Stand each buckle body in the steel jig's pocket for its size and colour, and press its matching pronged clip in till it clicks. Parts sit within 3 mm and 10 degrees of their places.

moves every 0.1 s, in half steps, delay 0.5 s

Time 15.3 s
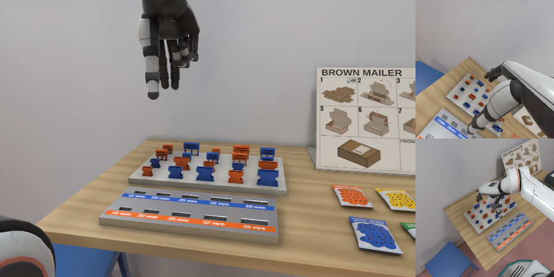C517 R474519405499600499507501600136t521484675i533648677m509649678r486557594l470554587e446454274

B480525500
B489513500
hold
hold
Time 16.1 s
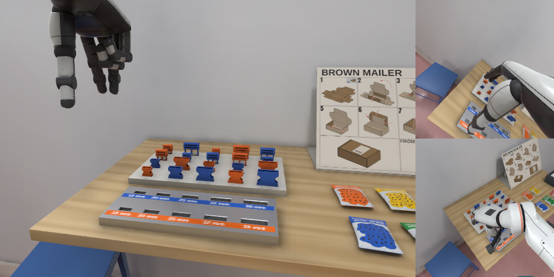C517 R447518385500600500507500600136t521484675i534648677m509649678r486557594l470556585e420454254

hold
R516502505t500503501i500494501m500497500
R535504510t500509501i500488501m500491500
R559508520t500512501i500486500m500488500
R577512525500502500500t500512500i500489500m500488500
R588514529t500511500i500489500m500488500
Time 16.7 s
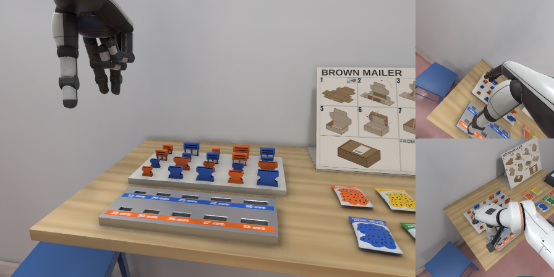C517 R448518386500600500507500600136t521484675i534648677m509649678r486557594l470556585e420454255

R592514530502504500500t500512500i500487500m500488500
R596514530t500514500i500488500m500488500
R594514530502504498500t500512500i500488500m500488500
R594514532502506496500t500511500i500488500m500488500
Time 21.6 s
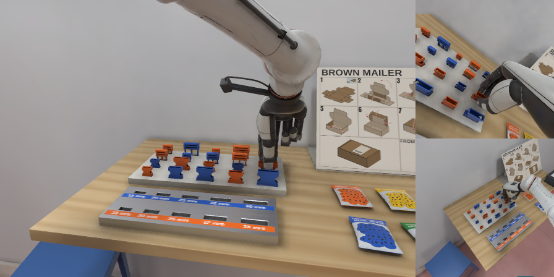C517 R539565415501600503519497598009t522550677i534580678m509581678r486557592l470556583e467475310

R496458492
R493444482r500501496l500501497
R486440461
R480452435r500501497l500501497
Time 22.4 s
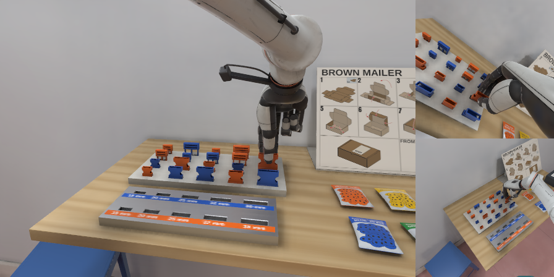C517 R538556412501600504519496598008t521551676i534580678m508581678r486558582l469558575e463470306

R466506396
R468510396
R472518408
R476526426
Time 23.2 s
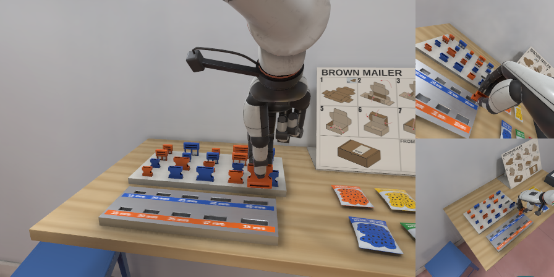C517 R525553372502600505519495598008t521551676i534580678m508581678r486561580l469559572e442455280

R500506498
R500502498498500500500
hold
hold
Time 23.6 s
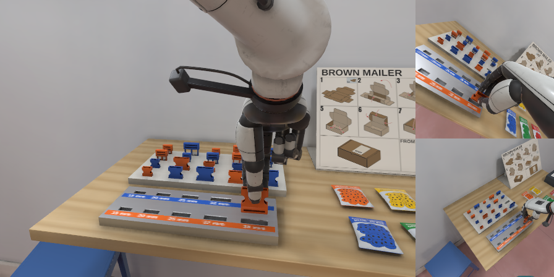C517 R522559363501600504519496598008t521551676i534580678m508581678r486561579l469559572e440455279

hold
hold
hold
R500500502i498492497
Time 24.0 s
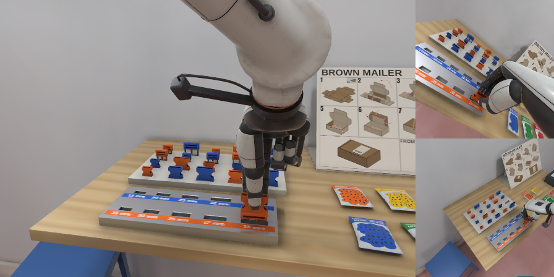C517 R522560363501600503519497598008t521551676i534580678m508581678r486561579l469559572e441455279

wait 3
R500500500
R500504500
R500506502
R500508502
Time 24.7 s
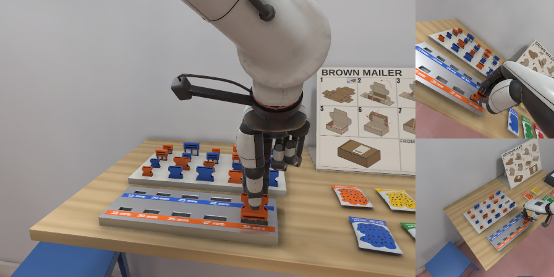C517 R523561363500600503519497598008t521551676i534580678m508581678r486561579l469559572e441455279

R502508502
R500506500
R498506498
R498508498
R500510498
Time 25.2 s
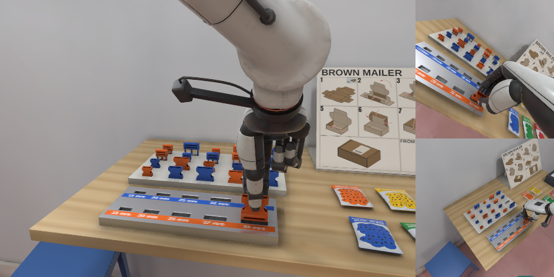C517 R523562363500600503519497598008t521551676i534580678m508581678r486561579l469559572e442455280

R500508498
R498506498
R498504498
R500502500
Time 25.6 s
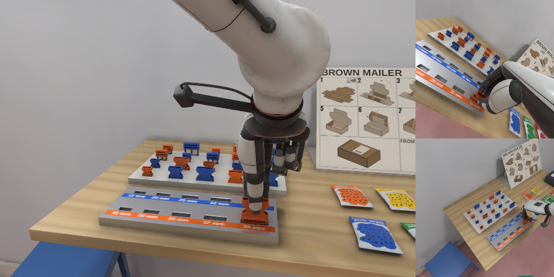C517 R523564363500600503519497598008t521551676i534580678m508581678r486561579l469559572e443455280

R500502500
hold
hold
R500500500t501506499i499496499m500497499
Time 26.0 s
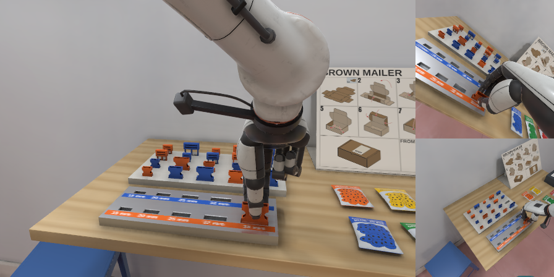C517 R523565363500600503519497598008t521551676i534580678m508580678r486561579l469559572e443455281

R500498500t501500500i500499500m500499500
Rt500499500i500501500m500501500
Rt500499500i500502500m500502500
R498498498t500499500i500503500m500503500
R498494498t500498500i500503500m500503500
R500482500t500494500i500506500m500506500r500497504l501498504
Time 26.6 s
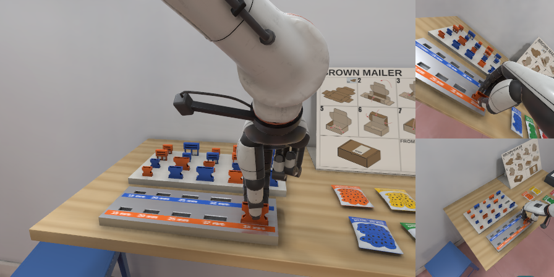C517 R523565363500600503519497598009t521550677i533580678m509581678r486561579l469559572e443456281

R500470504t500496500r500496505l500498504
R499460516r500497509l501497508
R500458536r500499507
R500466564r500499505l501500504
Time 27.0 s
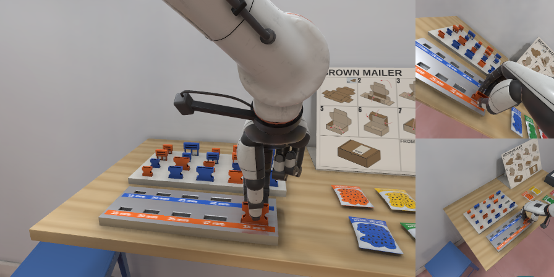C517 R523565363500600503519497598013t521549677i534583678m509583678r486561579l469559572e443455280

R499480586r500500503l500500502
R500490598r500500503l500500503
R502494602r500500503
R502496602l501500502
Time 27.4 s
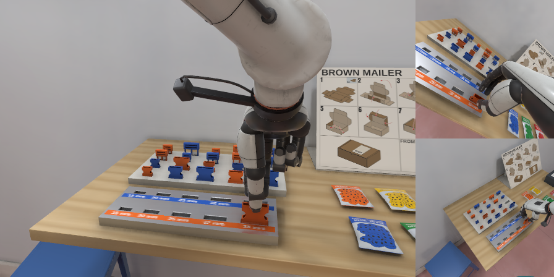C517 R523558366501600503519497598023t521544677i534588678m509589678r486557587l469556579e442455280

R500496600504500498500
R500496600
R500496600
R500496600
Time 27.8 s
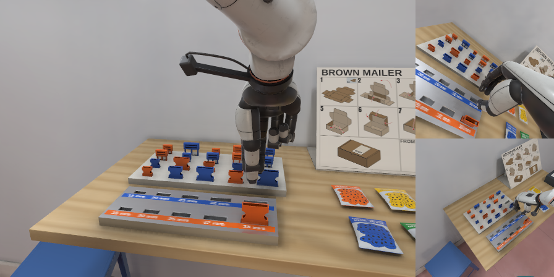C517 R524555384500600502519498598023t521544677i534588678m509589678r486557592l469556583e449458290

R500496600
R502498600
R502500600
R500506594
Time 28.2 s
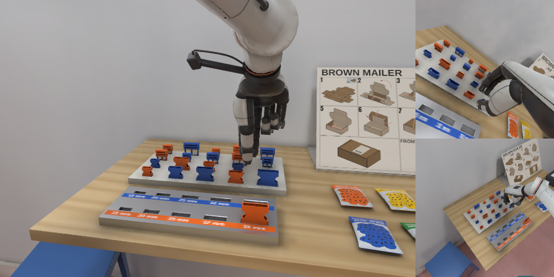C517 R525554406500600502519498598023t521544677i534588678m509589678r486557593l470556584e455465302

R501512582
R501518556
R500522530
R501516512
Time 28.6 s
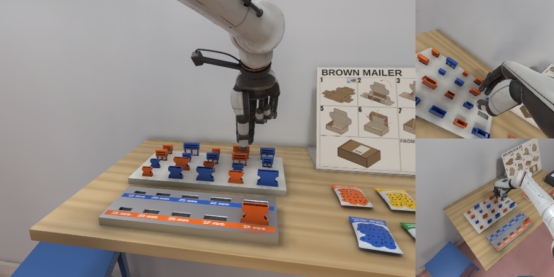C517 R526554428500600502519498598023t521544677i534588678m509589678r486557593l470556584e461476317

R500506502
hold
R500500498
hold
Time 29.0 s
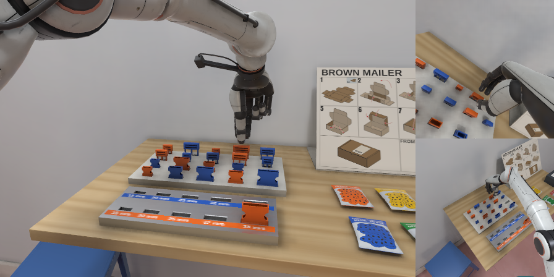C517 R526557444500600502519498598023t521544677i534588678m509589678r486557593l470556584e465486326

hold
hold
hold
hold
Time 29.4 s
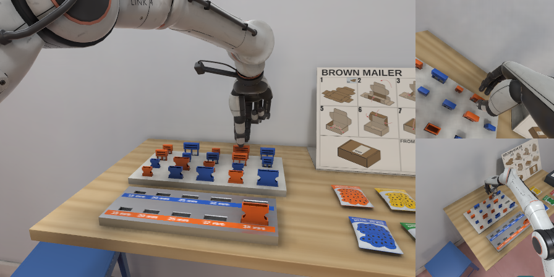C517 R526559445501600503519497598023t521544677i534588678m509589678r486557593l470556584e465486326

R498496498
R498496496
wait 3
R498506498
R500516498
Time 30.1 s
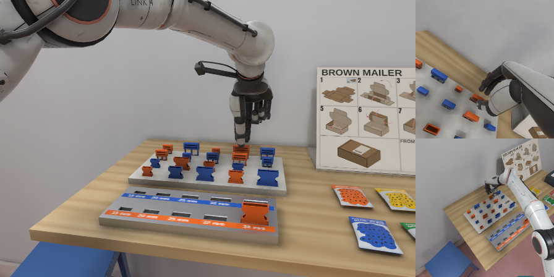C517 R526559445501600503519497598023t521544677i534588678m509589678r486557593l470556584e465486326

R500522498
R500520498t500504500i500496500m500497500
R498514498t500506500i500493500m500494500
R498510498t500506500
Rt500505500i500493500m500494500
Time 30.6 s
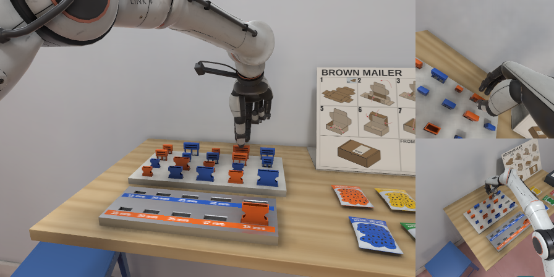C517 R526560445501600503519497598023t521544677i534588678m509589678r486557593l470556584e465486326

Rt500505500i500493500m500494500
Rt500500499i500498499m500498499
Rt500506498i499497498m500498498
Rt501512496i499496498m500497498r500501496l500500497
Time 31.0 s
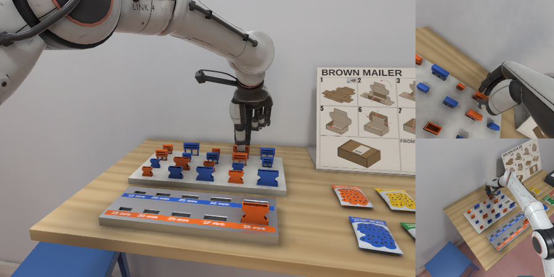C517 R527565445501600503519497598014t521548677i534583679m509585678r486557593l470556584e465487326

Rt501516496i499494498m500495498r500500496l501500496
Rt501514496i499493498r500500496l501501496
Rr500500496l501501496
R500494498i498492497r500500496
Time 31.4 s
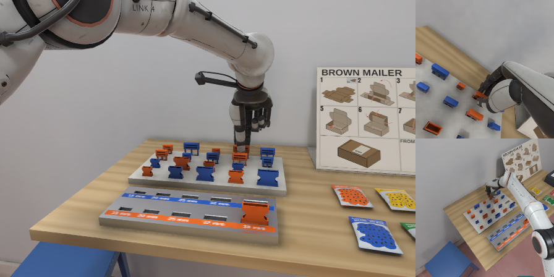C517 R526565445501600503519497598010t521549677i534580679m509581678r486557593l470556584e465487326

R498484498r500501496l500501497
R498468496r500501496l500501497
R499450486
R500440470t502513496r499501496l500501497
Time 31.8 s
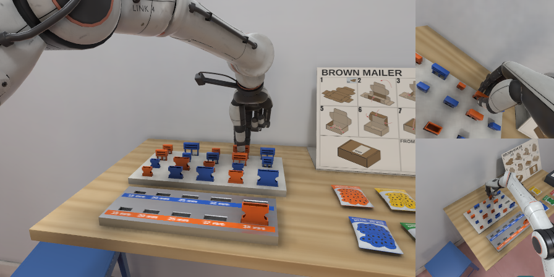C517 R526565445501600503519497598008t521551677i534580679m509581678r486557589l470556580e465487326

R498442442
R497454418
R496470400m499494497r500502498l500501498
R496482394498500502500
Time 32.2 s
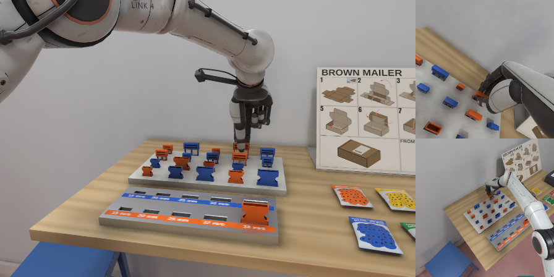C517 R526561444501600503519497598008t521551677i534580678m509581678r486558584l470558576e464485325

R497488392
R497490392
R497490390
R497490390496500502500
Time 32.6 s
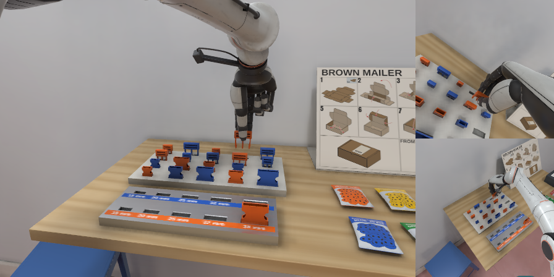C517 R526550430501600504519496598008t521551677i534580678m509581678r486558581l469559573e459472312

R497490392
R497492392
R497496392496500504500
R496500396
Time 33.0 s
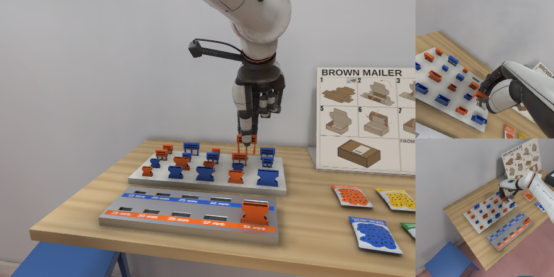C517 R525548407501600505519495598008t521551677i534580678m508581678r486560579l469560572e452462297

R497510412
R498520434
R498526462
R499522482
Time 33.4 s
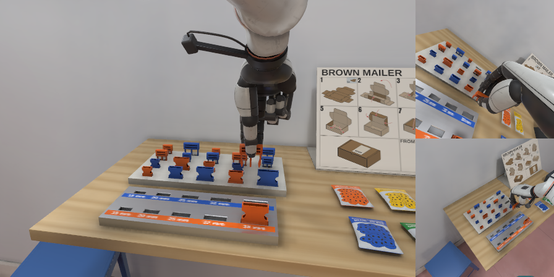C517 R524546384501600504520496598008t521551677i534580678m508581678r486560579l469560572e444456284

R500514494
R500508498496500500500
hold
hold
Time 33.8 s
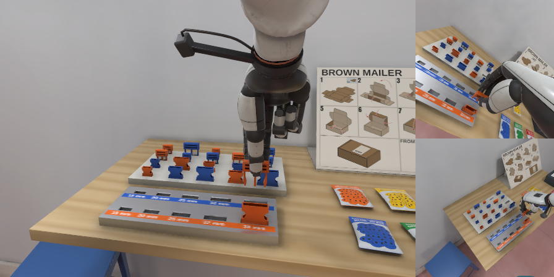C517 R523549367500600504520496598008t521551677i534580678m508581678r486560579l469560572e440455279

R498500500
hold
hold
hold
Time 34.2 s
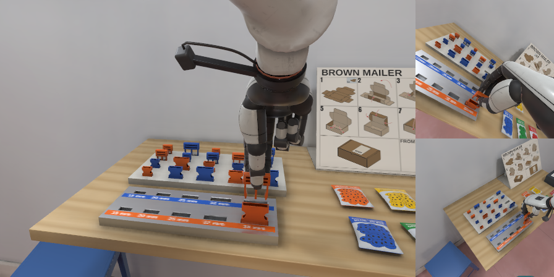C517 R523552366500600502520498598008t521551677i534580678m508581678r486560579l469560572e440455279

hold
hold
R500498500502500500500
hold
R500500500
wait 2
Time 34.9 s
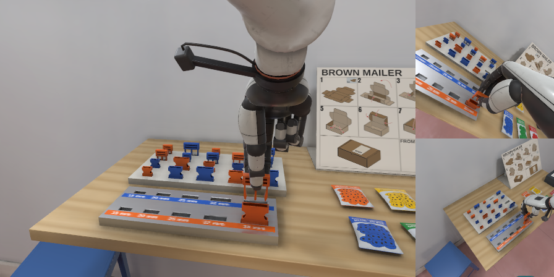C517 R523552366500600502520498598008t521551677i534580678m508581678r486560579l469560572e440455279

hold
R498498498
R496500492
R497500488
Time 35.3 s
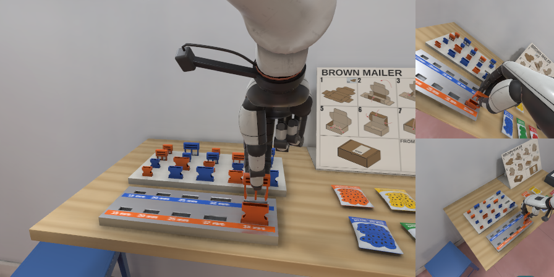C517 R524553366500600502520498598008t521551677i534580678m508581678r486560579l469560572e441455279

R497500488
R497500490
R498502492
R500504496
R500506498
R498508500
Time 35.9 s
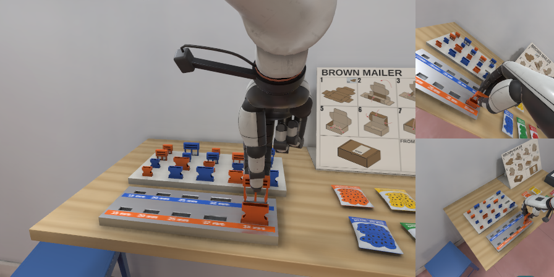C517 R523553364500600503520498598008t521551677i534580678m508581678r486560579l469560572e440454278

R498510500
hold
R500502500
hold
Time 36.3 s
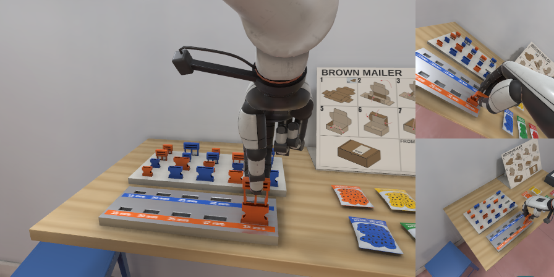C517 R523554363500600503520498598008t521551677i534580678m508581678r486560579l469560572e440454278

hold
hold
R498510498t503521493i498489496m500491496r499501501l501499501
R498522498t505531488i497484494m500487494
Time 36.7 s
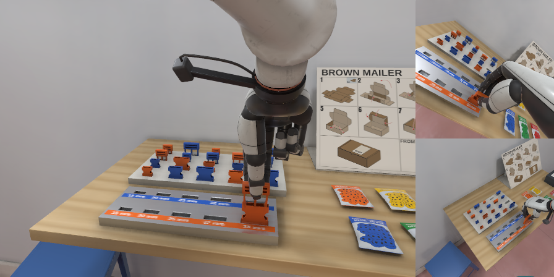C517 R523555363500600502520498598008t521551677i534580678m508581678r486560579l469560572e440455279

R498528500r500501500
R500524500t504531488i496483494m499486494r500501499
R498518500l500501500
R498514498
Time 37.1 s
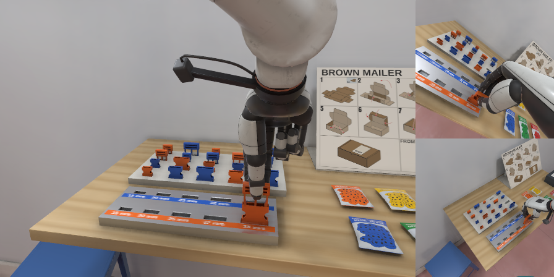C517 R523556363500600502520498598008t521551677i534580678m508581678r486560579l469560572e440455279

R498522498
R500526500
R498526500
R498524498
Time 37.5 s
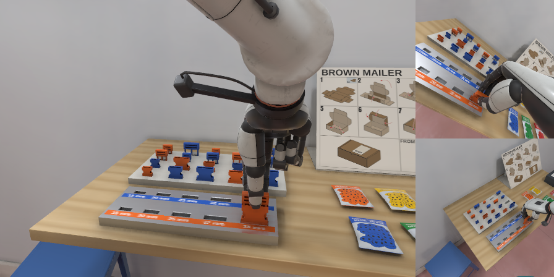C517 R523561363499600503520498598007t522552676i534579678m510580678r486561580l469559573e442455280

hold
hold
R498514498t501516495i498492497m499493497
R498506498t500499500i500499500m500499500
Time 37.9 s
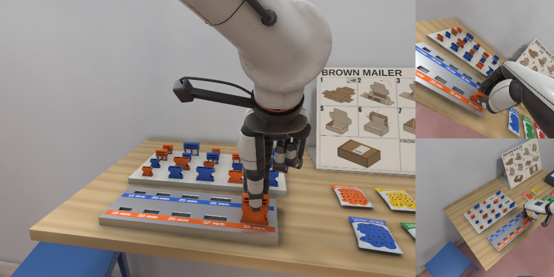C517 R523561363500600503520497598006t521552676i534579678m509580678r486561580l469560573e442455280

R498502498i500501500m500501500
R498500500t500499500i500502500m500502500
Rt500499500i500502500m500503500
R500496500t500498500i500503500m500503500
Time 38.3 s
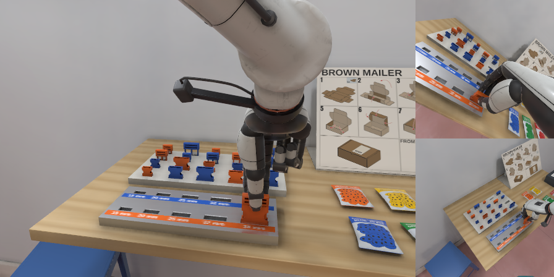C517 R523561363500600503520497598007t521552676i534579679m509580678r486561580l469560573e442455280

R500484498t500493500i500509500m500506500r500497504l501497503
R500470500t500495500i500507500r500498504l500498504
R502456508t500498500r500497509l501497508
R505450518i500500499l501499505
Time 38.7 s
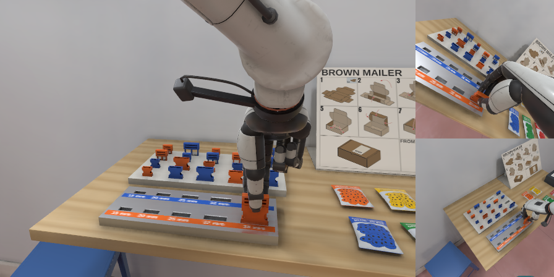C517 R523561363500600502520498598012t521549677i534581679m509583678r486561580l469560573e442455280

R512460541r500499504
R520476563r500500503l501500502
R525496580r500500503l500500502
R527508586502498498500r500500503l500500502
